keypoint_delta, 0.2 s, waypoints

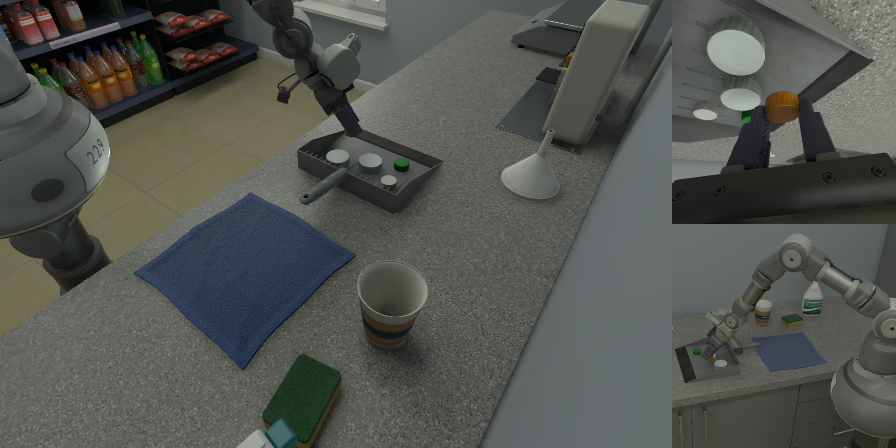R 36 452 761, 51 86 7, -13 0 99, 32. Camera 1440, 0 70 71, 100 0 0

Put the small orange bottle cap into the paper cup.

R498464438498501498504501489
